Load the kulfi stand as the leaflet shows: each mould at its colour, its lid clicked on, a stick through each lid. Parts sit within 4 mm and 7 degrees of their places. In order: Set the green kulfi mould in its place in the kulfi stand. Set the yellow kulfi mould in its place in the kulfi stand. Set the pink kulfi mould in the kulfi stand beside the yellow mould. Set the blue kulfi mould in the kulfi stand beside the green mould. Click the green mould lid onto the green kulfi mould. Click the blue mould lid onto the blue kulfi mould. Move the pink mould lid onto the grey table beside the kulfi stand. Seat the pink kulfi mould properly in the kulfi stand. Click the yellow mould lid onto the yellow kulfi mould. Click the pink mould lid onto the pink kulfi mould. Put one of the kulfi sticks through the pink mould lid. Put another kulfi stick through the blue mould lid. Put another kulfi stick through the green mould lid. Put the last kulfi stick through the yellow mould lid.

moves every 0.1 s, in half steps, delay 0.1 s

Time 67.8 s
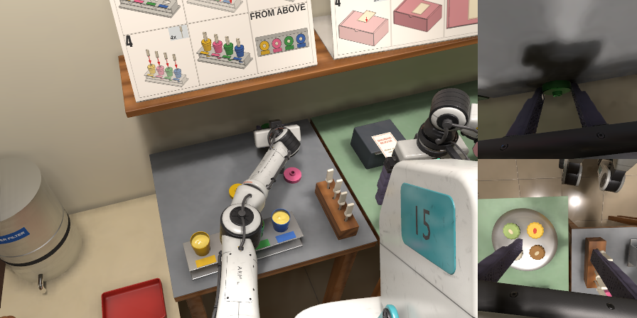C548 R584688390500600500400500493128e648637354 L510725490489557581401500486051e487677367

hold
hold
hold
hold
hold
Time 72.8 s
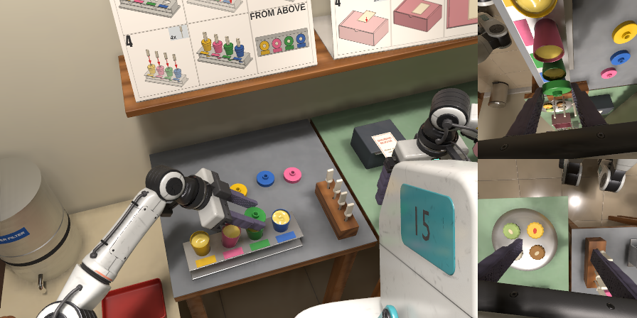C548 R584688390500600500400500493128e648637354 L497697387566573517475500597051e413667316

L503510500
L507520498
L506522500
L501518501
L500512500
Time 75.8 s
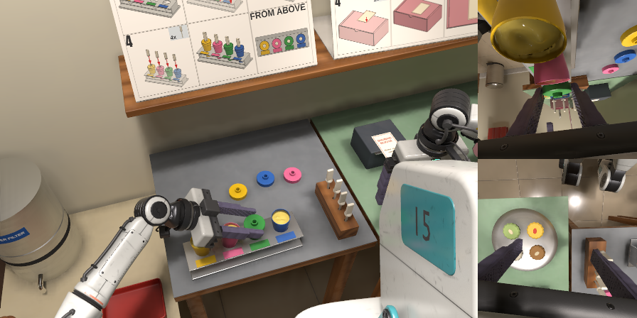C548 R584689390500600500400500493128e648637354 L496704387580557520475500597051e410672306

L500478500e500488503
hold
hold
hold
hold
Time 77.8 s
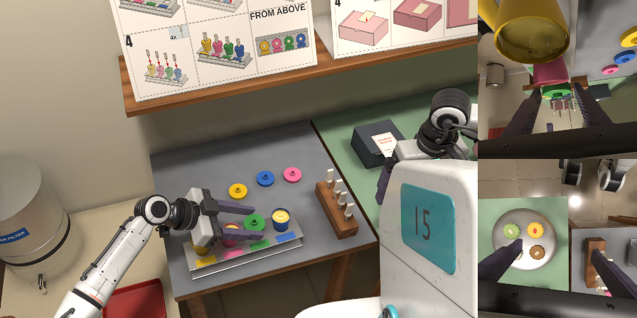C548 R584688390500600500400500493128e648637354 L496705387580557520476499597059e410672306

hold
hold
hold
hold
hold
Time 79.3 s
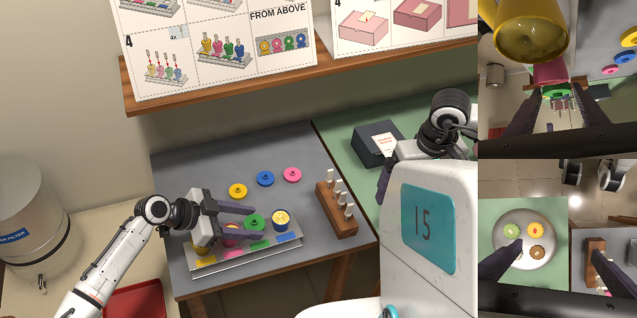C548 R584688390500600500400500493128e648637354 L496705387580557520476499597059e410672306

hold
L500500500500500500490
L500500500500500500490
L500500500500500500490
hold
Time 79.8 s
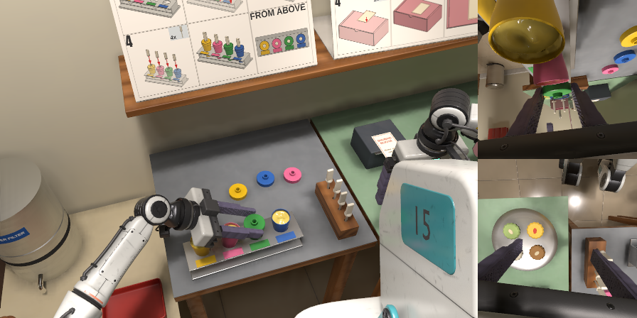C548 R584688390500600500400500493128e648637354 L496705387580557520476499597051e410672306

hold
hold
hold
L500490500
L500482500499500499500
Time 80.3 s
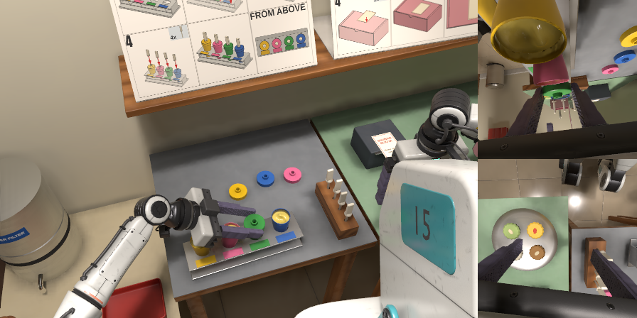C548 R584688390500600500400500493128e648637354 L496704387580557520476499597051e410672306

L500486500
L500494500
hold
hold
L500506500
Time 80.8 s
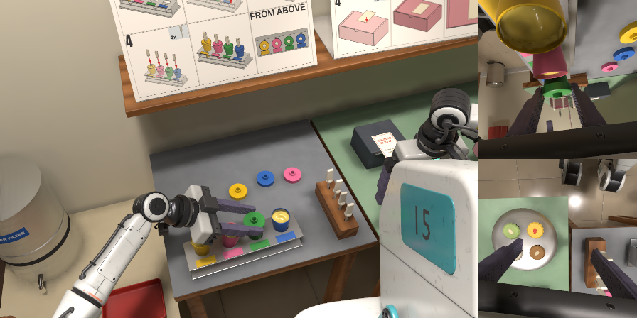C548 R584688390500600500400500493128e648637354 L496702387580556520476500597051e410671306

L499510501503500500500
L499510501
L500508500
L500506500
L500504500500500500510
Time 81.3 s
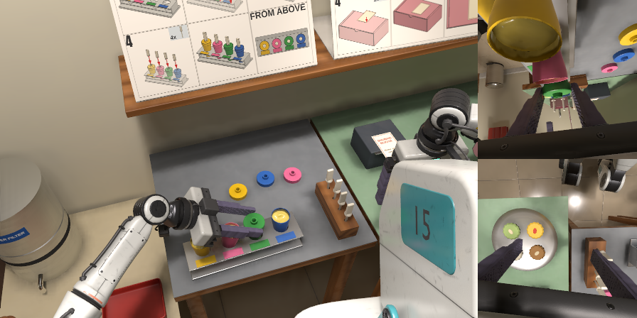C548 R584688390500600500400500493128e648637354 L496704387580556521476499597051e410672306

L500502500500500500508
hold
hold
hold
hold
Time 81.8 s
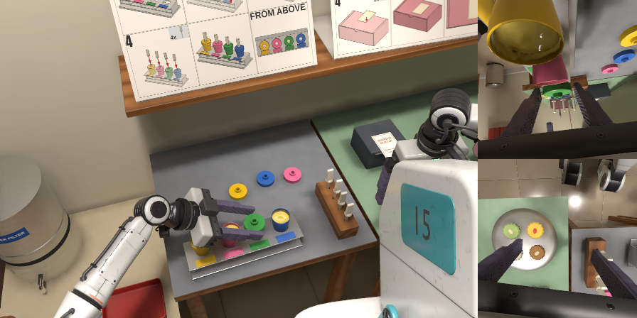C548 R584688390500600500400500493128e648637354 L496705387580556521476499597059e410672306

hold
hold
hold
hold
hold
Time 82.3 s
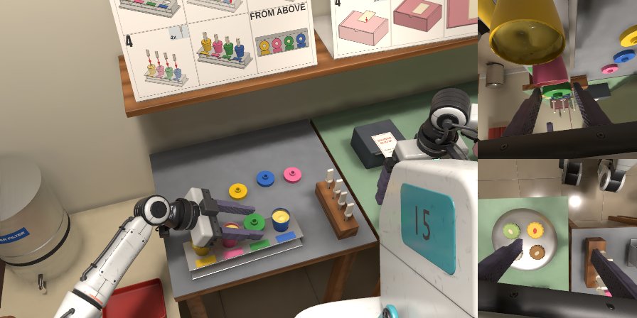C548 R584688390500600500400500493128e648637354 L496705387580556521476499597059e410672306

hold
hold
hold
hold
hold
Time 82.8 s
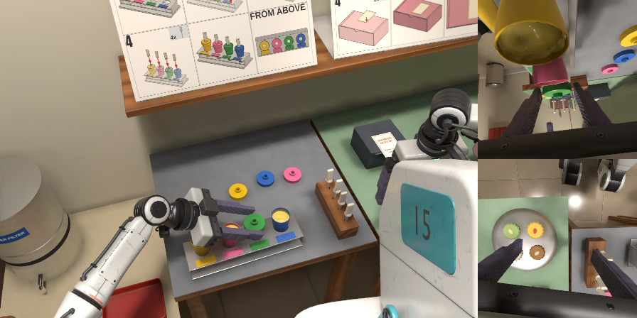C548 R584688390500600500400500493128e648637354 L496705387580556521476499597059e410672306

hold
hold
hold
hold
hold
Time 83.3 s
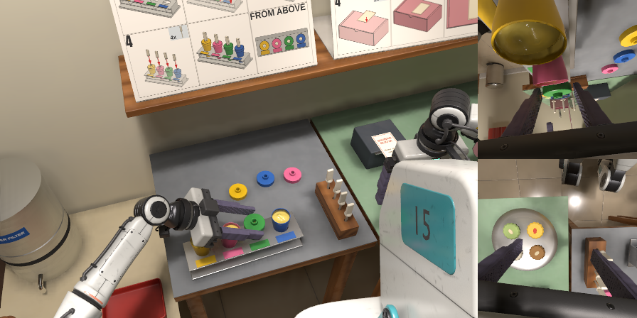C548 R584688390500600500400500493128e648637354 L496705387580556521476499597059e410672306

hold
hold
hold
hold
hold
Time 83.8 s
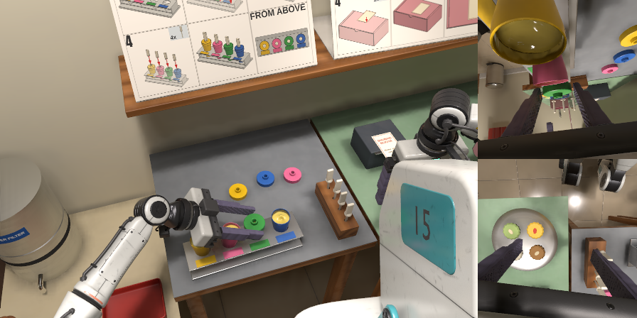C548 R584688390500600500400500493128e648637354 L496705387580556521476499597059e410672306

hold
L500486500
L500472500497500500500
L500466500
L500468503
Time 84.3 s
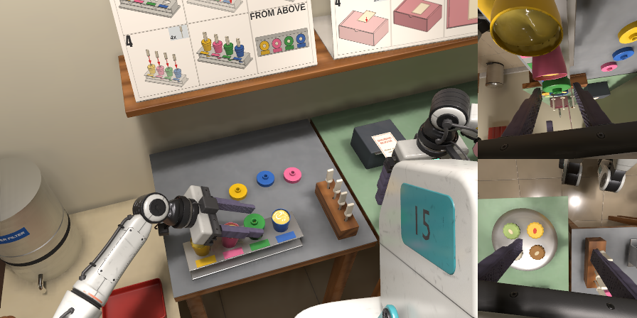C548 R584688390500600500400500493128e648637354 L496701387580557520476500597059e410671307

L501474514500498503500
L501480533499494507515
L502488561497490513500
Re500502500 L505496582494486519500e526480576
L510514591493480520500e533476580
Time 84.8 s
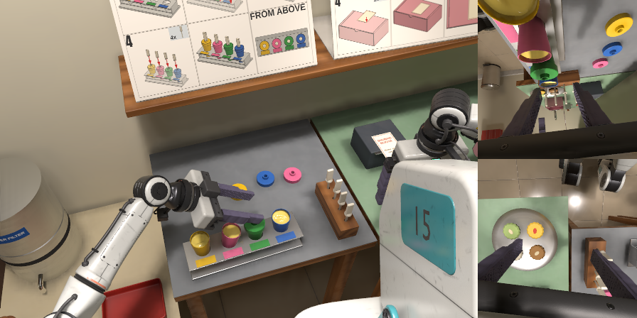C548 R584688390500600500400500493128e648637354 L496695397575562523470500596071e414669319

L511532593491476522500e537482576
L511548590491476522500e540488570
L509554586493478520500e545490569
L508554585493478517500e548490564
L505550582494480516500
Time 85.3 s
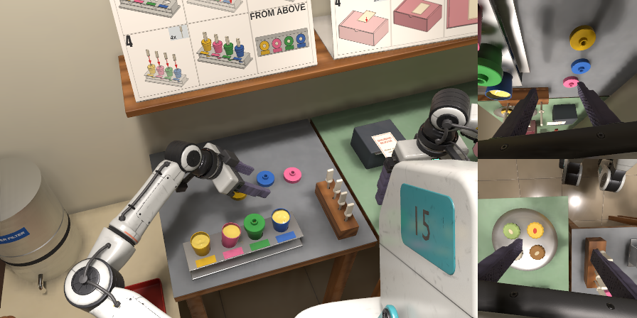C548 R584688390500600500400500493128e648637354 L499706421556577530452501588074e426665339

L503540569495486512500
L500528551495490509500
L497516527
hold
L500502500
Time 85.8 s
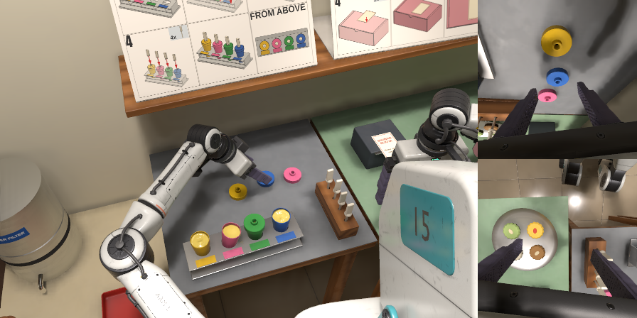C548 R584688390500600500400500493128e648637354 L500713435546583531444500583074e434665348

hold
hold
hold
hold
hold
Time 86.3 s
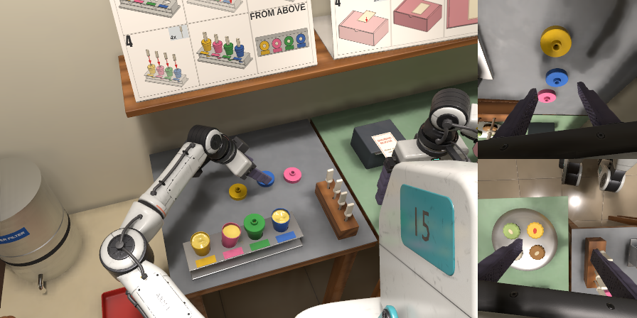C548 R584688390500600500400500493128e648637354 L500713435546583531444500583074e434665347

hold
L510524509
L524546518
L528554520
L524544518
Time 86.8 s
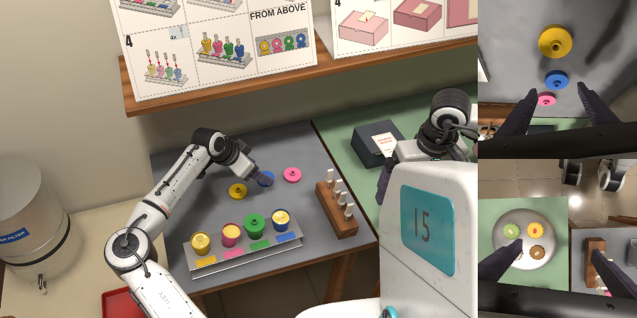C548 R584689390500600500400500493128e648637354 L503720438546583531444500583074e437668351

L516532512
L509518508
L504508504
L501502501
hold
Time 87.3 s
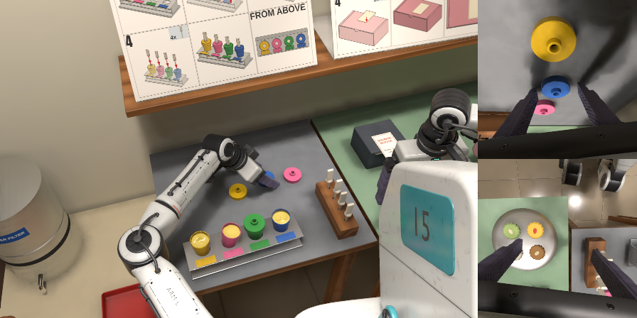C548 R584688390500600500400500493128e648637354 L506726440546583531444500583074e440671353

L500500500500500500460
L500500500500500500460e497494500
L500500500500500500460e499494499
Le499498499
L500500500500500500460
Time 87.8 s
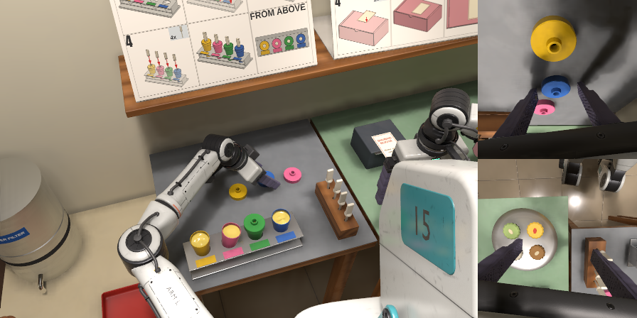C548 R584689390500600500400500493128e648637354 L506726440546583531444500583051e440670352

L500500500500500500490
L500500500500500500490
L500500500500500500490
hold
hold
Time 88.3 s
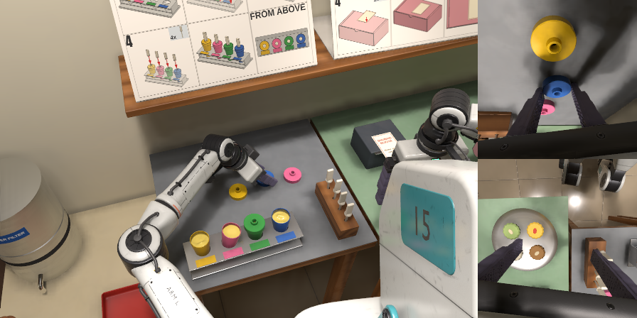C548 R584689390500600500400500493128e648637354 L506726440546583531444500583051e440670352

hold
hold
hold
hold
hold
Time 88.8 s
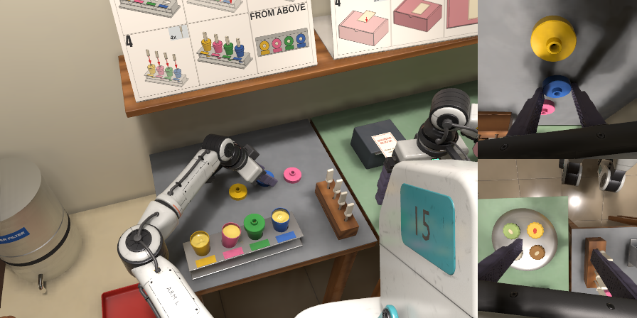C548 R584688390500600500400500493128e648637354 L506726440546583531444500583051e440670352

hold
hold
hold
hold
hold
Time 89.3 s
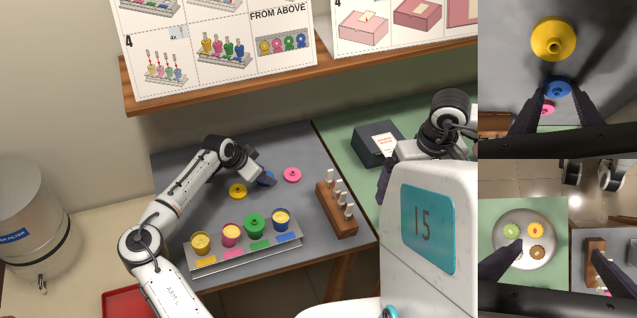C548 R584688390500600500400500493128e648637354 L506726440546583531444500583051e440670352

hold
L501488499
L500474494499500501500
L503466479499500504500
L506464460498500506500
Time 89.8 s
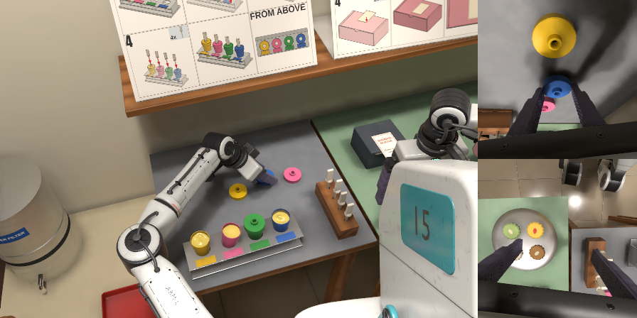C548 R584688390500600500400500493128e648637354 L506722439546583531444500583051e439668352

L508452443495500506500
L510440431493502507500e483454483
L513436428492502509500
L512436426492502509500
L512442423492500509500
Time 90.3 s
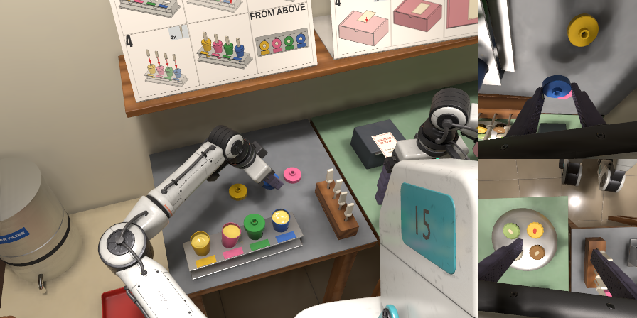C548 R584688390500600500400500493128e648637354 L509708422540588528444499583051e434657346

L512448417492500509500
L512460411492502509500e489466477
L511474409493502507500e489470477
L509490423493500507500e488482481
L506502442e491492486
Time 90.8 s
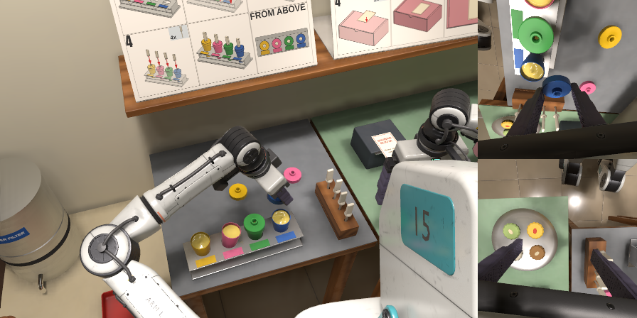C548 R584688390500600500400500493128e648637354 L512697399532592524444498583051e430649340

L504504469496500502500
L501502490
hold
hold
hold
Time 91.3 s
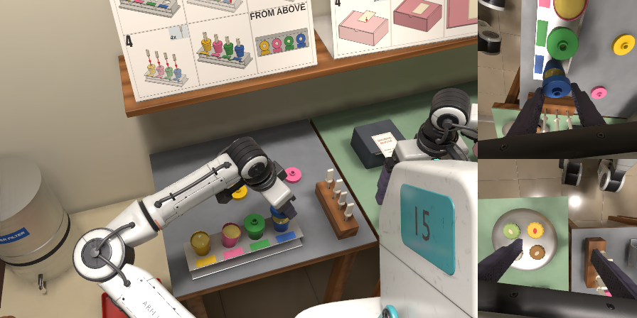C548 R584688390500600500400500493128e648637354 L513697393531593522444500583051e430649339

hold
hold
hold
hold
hold
